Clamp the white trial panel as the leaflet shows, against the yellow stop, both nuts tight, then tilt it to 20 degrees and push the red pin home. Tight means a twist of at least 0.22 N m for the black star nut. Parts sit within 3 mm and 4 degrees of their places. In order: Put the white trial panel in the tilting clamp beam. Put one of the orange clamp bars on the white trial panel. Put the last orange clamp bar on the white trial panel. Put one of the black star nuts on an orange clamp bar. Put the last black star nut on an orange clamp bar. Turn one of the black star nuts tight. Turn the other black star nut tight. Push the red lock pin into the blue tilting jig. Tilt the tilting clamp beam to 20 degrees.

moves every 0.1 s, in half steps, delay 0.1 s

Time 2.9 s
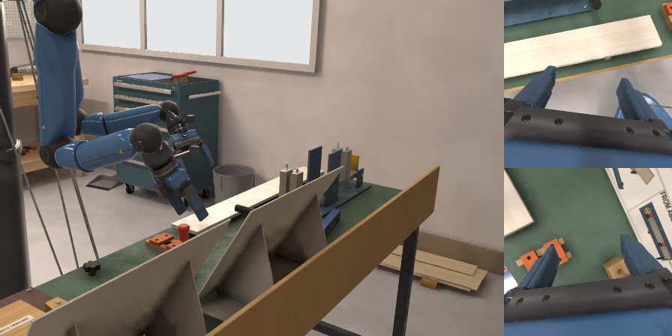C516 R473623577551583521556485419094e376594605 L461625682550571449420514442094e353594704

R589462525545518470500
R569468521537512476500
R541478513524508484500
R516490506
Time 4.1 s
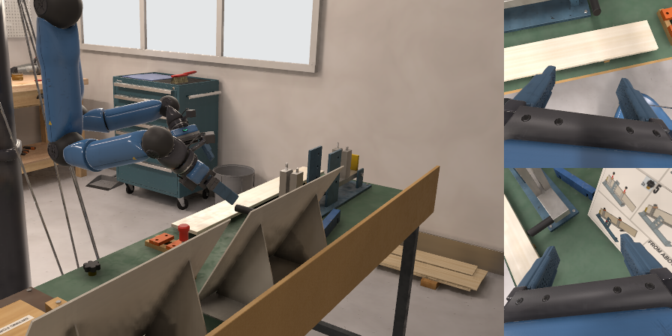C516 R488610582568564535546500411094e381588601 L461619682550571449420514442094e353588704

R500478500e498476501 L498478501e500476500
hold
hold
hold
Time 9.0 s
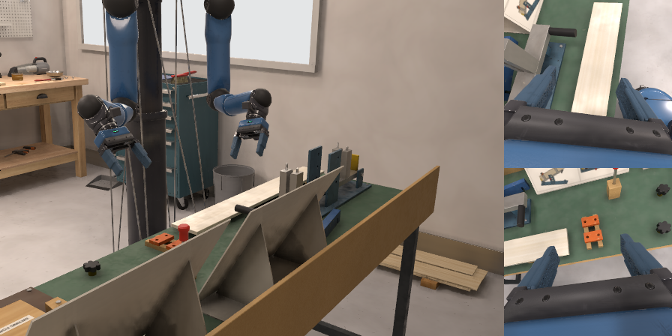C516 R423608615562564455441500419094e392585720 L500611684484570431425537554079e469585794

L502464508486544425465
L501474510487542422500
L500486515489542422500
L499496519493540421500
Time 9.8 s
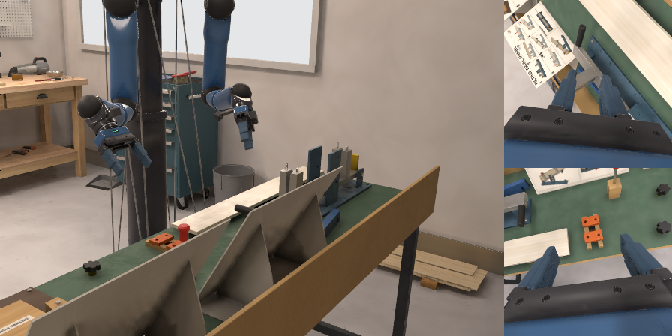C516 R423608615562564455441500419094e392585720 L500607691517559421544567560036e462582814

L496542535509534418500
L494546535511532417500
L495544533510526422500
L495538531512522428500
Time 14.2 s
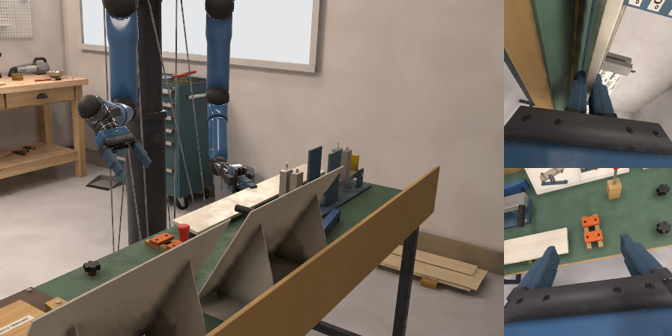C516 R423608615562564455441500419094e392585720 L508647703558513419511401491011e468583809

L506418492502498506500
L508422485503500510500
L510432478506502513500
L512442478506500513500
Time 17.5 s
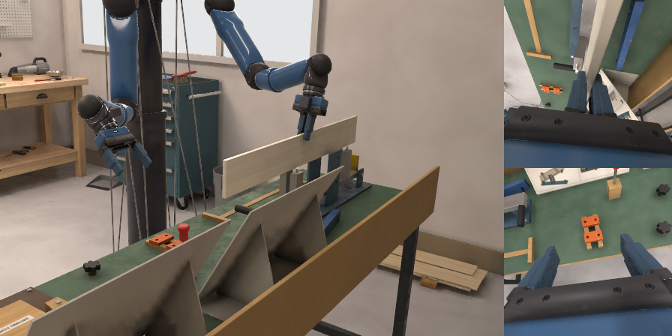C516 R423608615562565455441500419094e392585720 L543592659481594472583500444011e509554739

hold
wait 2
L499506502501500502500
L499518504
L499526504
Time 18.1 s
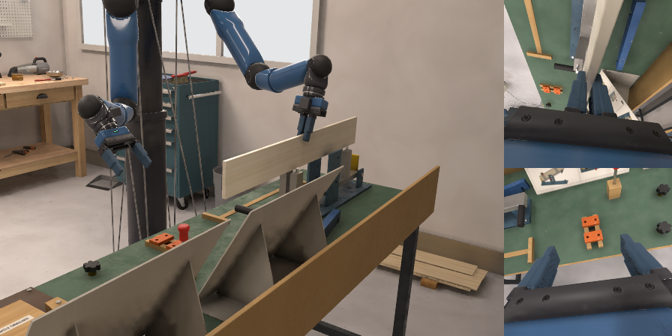C516 R423608615562564455441500419094e392585720 L543594659480594472583501444011e509554739

L499534502
L499552502
L499568502
L499572502
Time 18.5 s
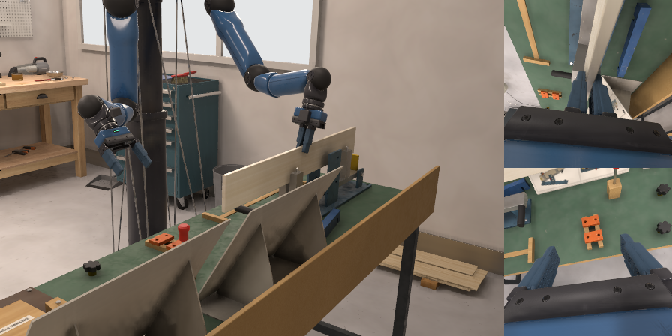C516 R423608615562564455441500419094e392585720 L543607659480594472583501444011e508556741

L501566502
L501548502
L501528502
L502512508
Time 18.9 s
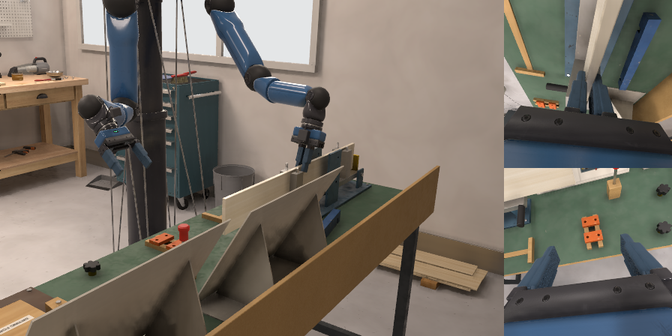C516 R423608615562565455441500419094e392585720 L543619660480594472583501444011e508556741

L506500513
L505500511
hold
hold
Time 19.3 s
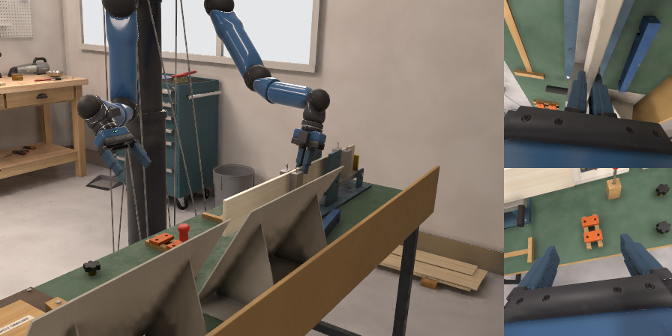C516 R422608615562564455441500419094e392585720 L544620661480594472583500444011e508557741

L504504505502500499523
hold
hold
hold
L501500502500500500500
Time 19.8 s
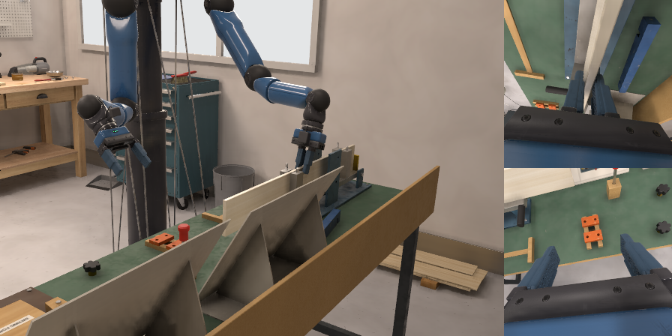C516 R423608615562564455441500419094e392585720 L544620661480594472583501444031e508556741

hold
hold
L498500501
hold
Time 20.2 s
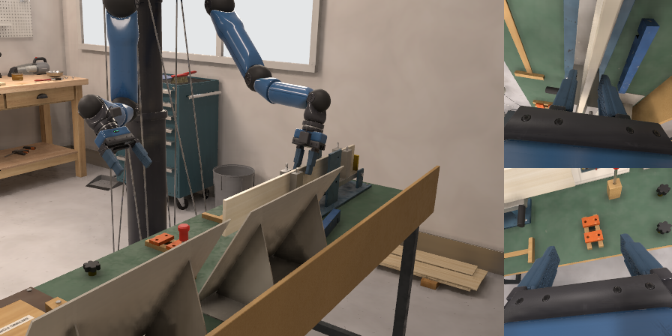C516 R423608615562564455441500419094e392585720 L544620661480594472583501444034e508557742

hold
hold
hold
R515518487500500500494 L505472509
R532540474 L510446518499498498500
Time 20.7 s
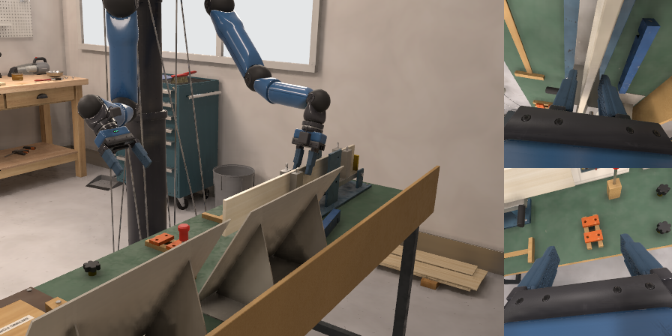C516 R423608614562564455441500419094e392585720 L544620661480594472583501444034e508557742

R543554464500498500500 L501446523493494490500
R547560461 L487456527486492481500
R543560464 L476464532479488473500
R539554469500500500500 L469468535476484468500
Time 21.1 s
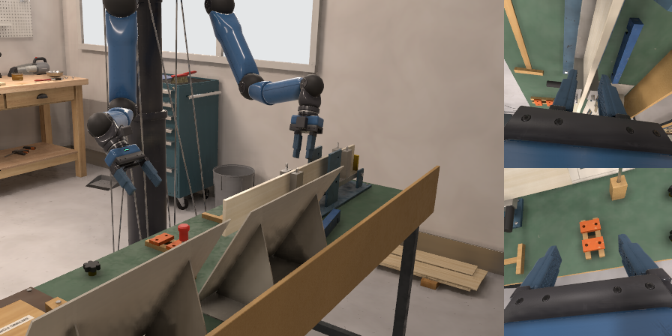C516 R433620606562565456442500418088e392585713 L544608667492593464585487449034e503565749

R534554473500498500500 L464466540473484464500
R529562477 L463460543468482462500
R524562482 L464462540468482464500
R517552488 L470468532474488470500
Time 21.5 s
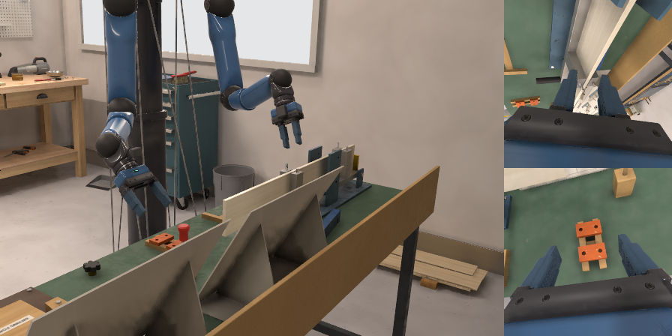C516 R441635600563564457443500418088e394583703 L535599677526578444582451469034e482581774

R508536493 L481478520482492480500
R503518497 L492492509491496490500
hold
hold
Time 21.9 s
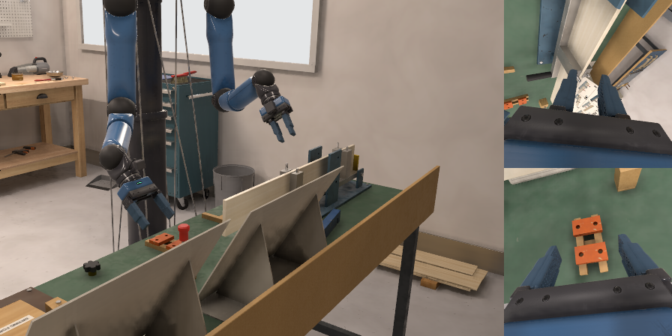C516 R442640599563564457443500418088e394583701 L533597679535571439577441477034e476583781

hold
hold
R509522495
R520546490500498500500
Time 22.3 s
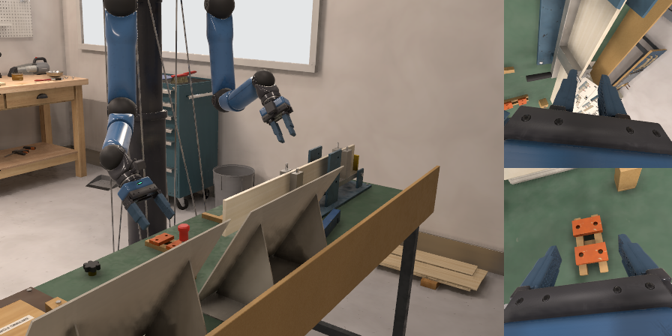C516 R443642599563565457443500418088e395583700 L533597680535571439577441476034e476583781

R516548491
R507540494
R503522497
hold
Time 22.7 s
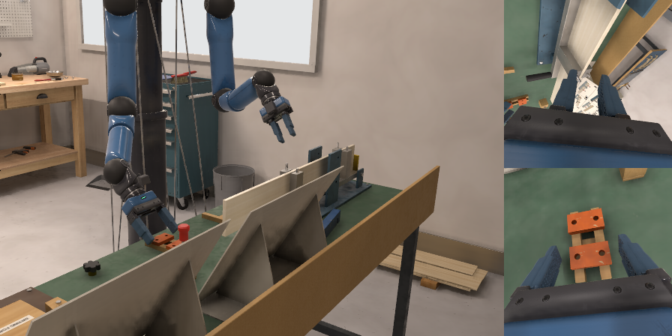C516 R445651597563565457444500417088e396581695 L533597679535571439577441476034e476583781

R499498502 L499498502
R499498502500500500463
hold
hold
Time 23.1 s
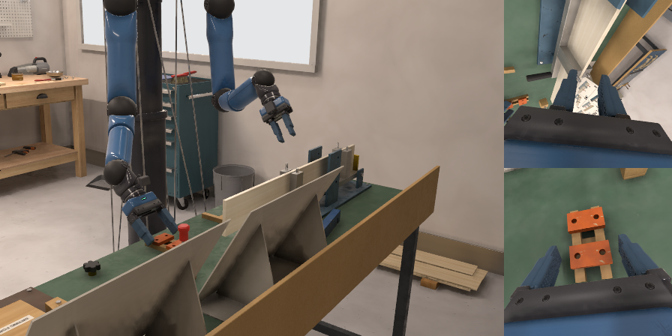C516 R445651597563564457444500417088e396581695 L533597680535571439577441476034e476583781

hold
hold
hold
hold
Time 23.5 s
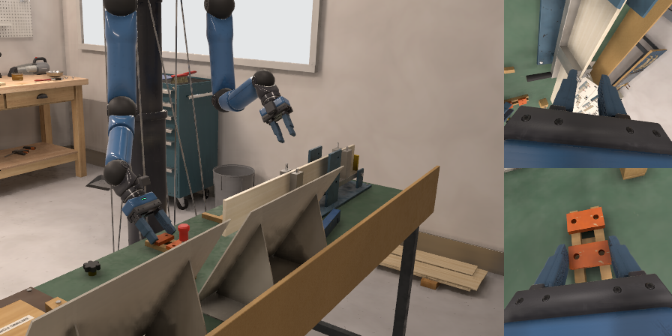C516 R445651597563565457444500417061e396581695 L533597679535571439577441476034e476583781

hold
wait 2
R495472504
R492446507500498500500
R495440512500494500500
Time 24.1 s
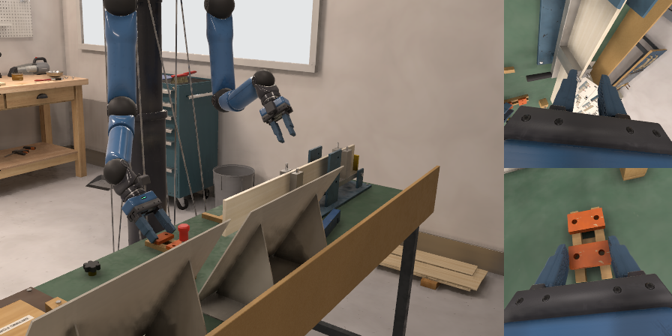C516 R445647598563565457444500417061e395582698 L533597679535571439577441476034e476583781

R507440515501490502500
R529440519502478506500
R551436518502468508500
R564432518504464507500
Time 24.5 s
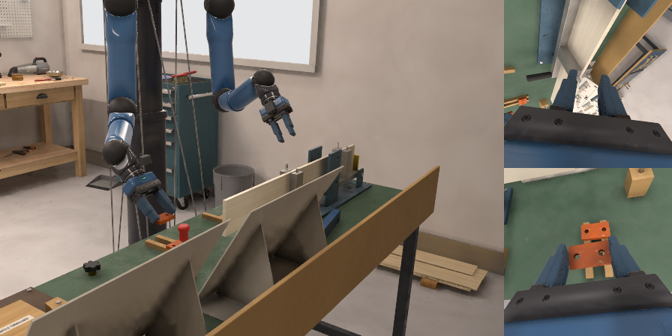C516 R448633601566567466455499411061e396582698 L533597680535571439577441476034e476583781

R567430520504460505500
R565428520502460501500
R565426522502460499500
R565426522501458498500
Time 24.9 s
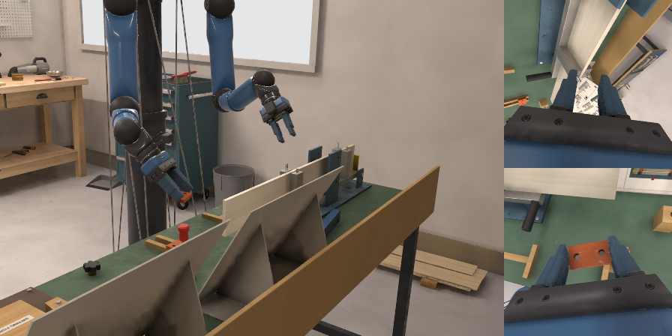C516 R463618605570570487482500402061e401579689 L533597679535571439577441476034e476583781

R565426522501460496500
R563430521502462493500
R558434518502464491500
R546446513502472491500
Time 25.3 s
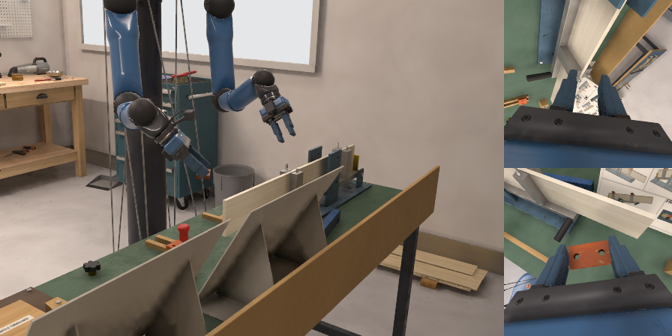C516 R477602610573567509512501401061e407573678 L533597679535571439577441476034e476583781

R533460511500480494500
R517478507
R505492503499498498500
hold
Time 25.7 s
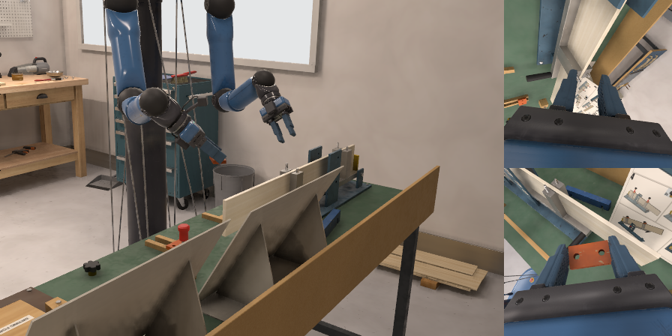C516 R483595612574565518524500403061e410571674 L533597679535571439577441476034e476583781

hold
hold
B500502506
B500505517
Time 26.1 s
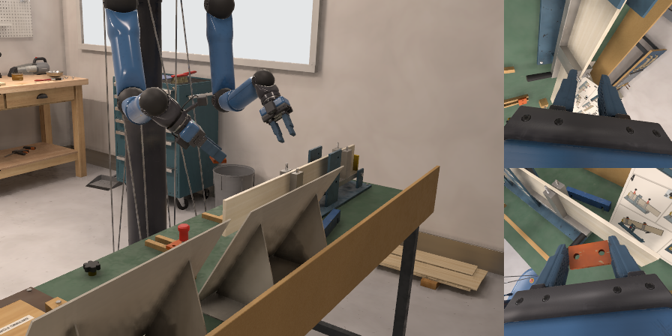C516 R483595612574564518524500403061e411571675 L533597680535571439577441477034e477583782

B501509529
B501512540
B501515549
B501517558
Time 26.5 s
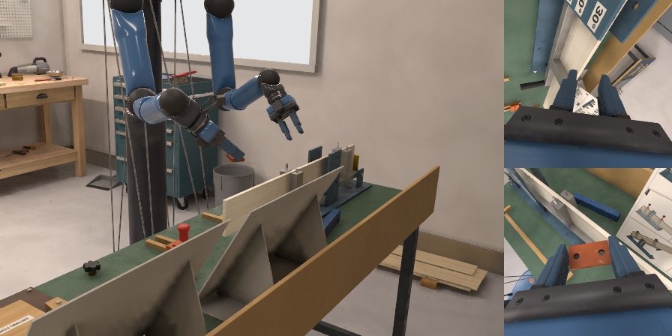C516 R502595622572564526534500406061e426571678 L545597694541571443579441484034e479583792

R501498502 B501519565
B500521571
B500522574
B501522576
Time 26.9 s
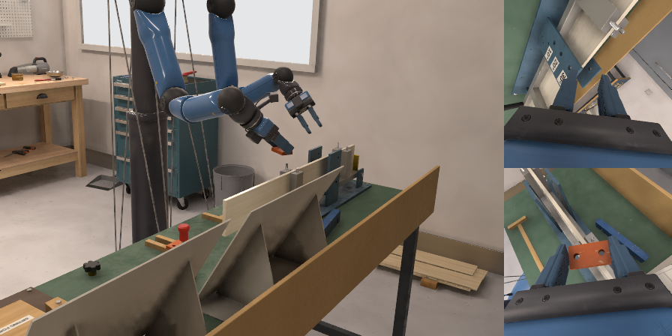C516 R537596649565564540552500415061e452571688 L564597729552571452581441501034e479583811

B501522575
B500522573
B500521569
B501518563
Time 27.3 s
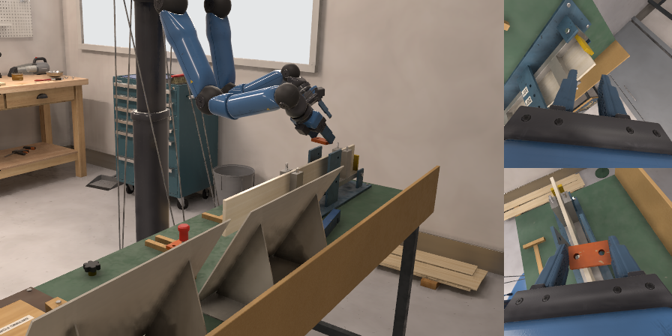C516 R569596687554564554570500429061e476571705 L577597771561571465579441520034e475583831

B501516555
B501514546
B501511535
B501507524
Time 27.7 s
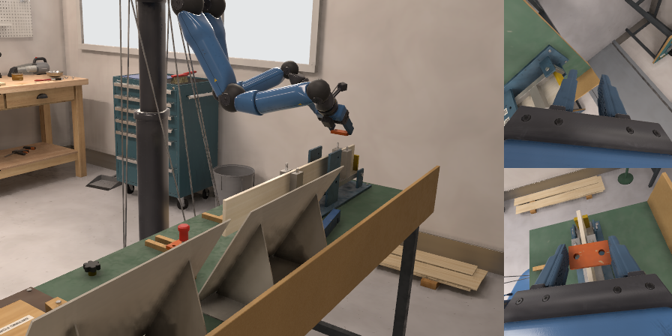C516 R585595718545564562581500441061e490571719 L580597802566571475574441532034e471583843

B500503512
hold
hold
hold
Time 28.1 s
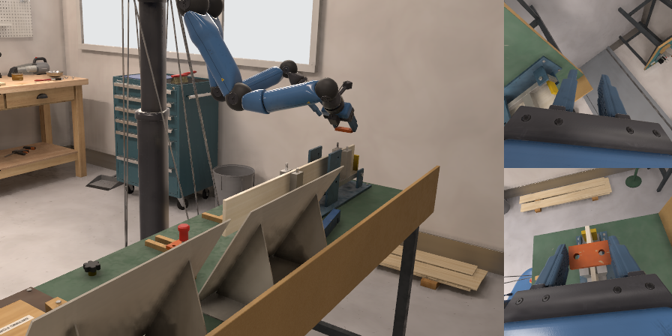C516 R588595724543564563583500444061e492571721 L580597807567571478573441534034e470583845

hold
hold
R501502504
R499520504
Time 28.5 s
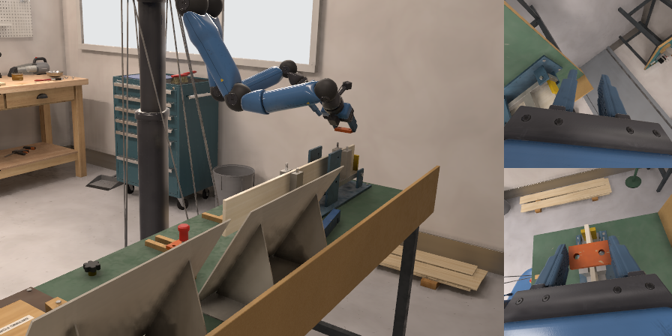C516 R588595723543564563583500444061e492571721 L580597807567571478573441534034e470583845

R495540504
R495544504
R497536503
R499520502
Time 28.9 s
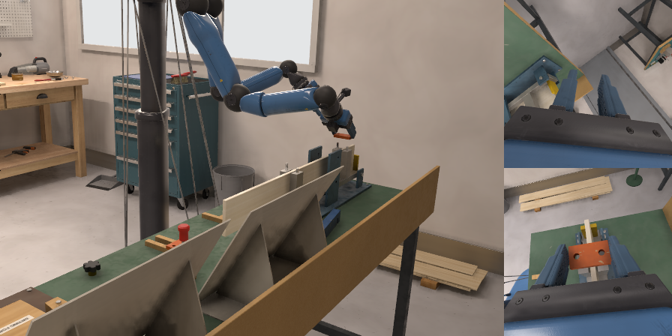C516 R587603724543564563583500444061e490572722 L580597807567571478573441534034e470583845

hold
hold
hold
hold
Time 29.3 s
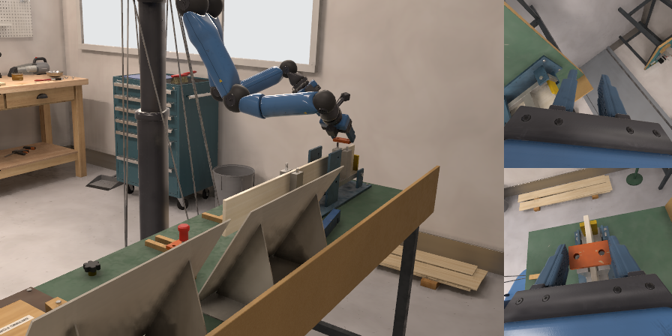C516 R587605725543564563583500444061e490572722 L580597807567571478573441534034e470583845

hold
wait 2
R500498500
hold
hold
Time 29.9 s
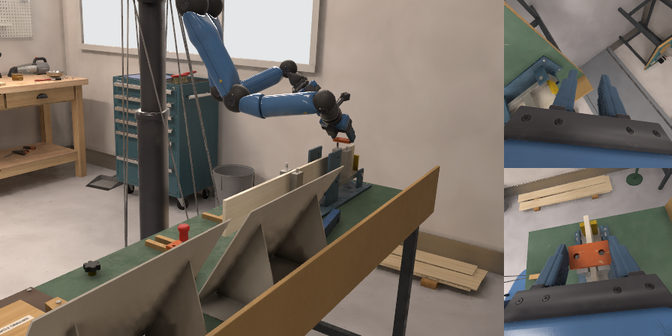C516 R587605724543564563583500444061e490572722 L580597807567571478573441534034e470583845

hold
R498504499
R498508499
R498512499
R499510498
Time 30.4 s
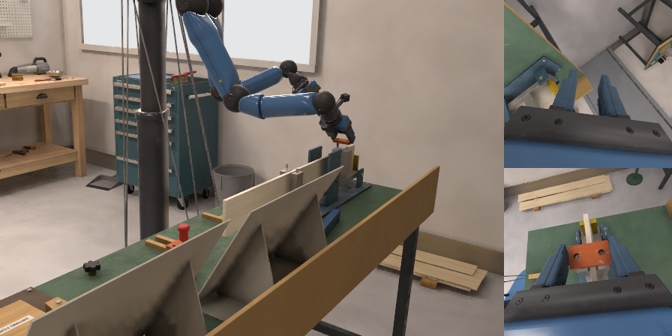C516 R587607724543564563583500444061e490572722 L580597807567571478573441534034e470583845

R500506500
hold
hold
hold
R498508501
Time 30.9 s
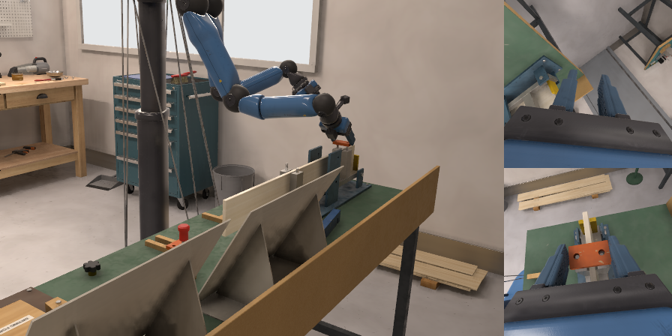C516 R587608724543564563583500444061e490572722 L580597807567571478573441534034e470583845

R498518501
R500522500
R500520500
hold
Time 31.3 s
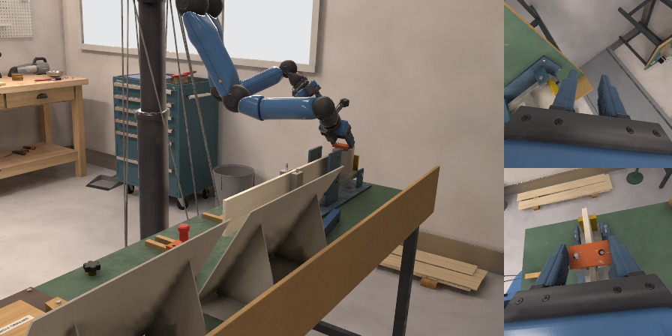C516 R587612724543564563583500444061e490572722 L580597807567571478573441534034e470583845

hold
R500502500500500500519
hold
hold
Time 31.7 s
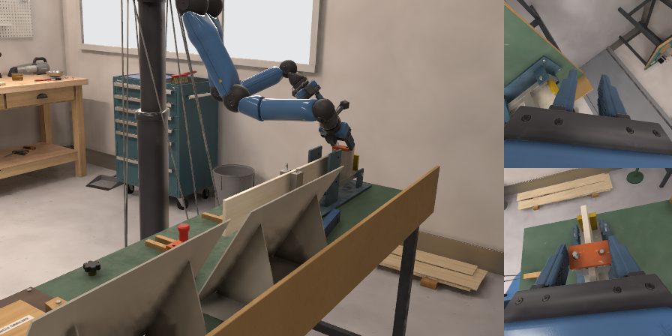C516 R587612724543564563583500444065e490572722 L579597807567571478573441534034e470583845

hold
hold
R498498501
hold
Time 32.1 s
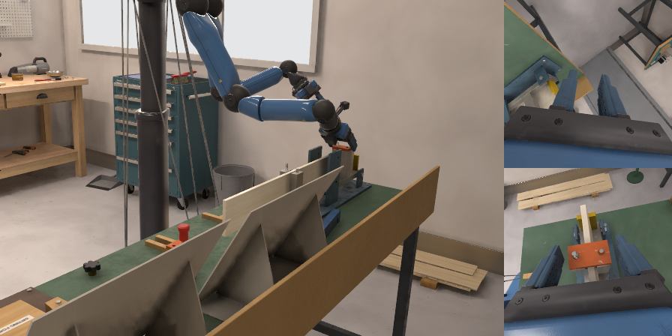C516 R587613724543564563583500444080e490572722 L580597807567571478573441534034e470583845

hold
hold
hold
R500468500
R500436500
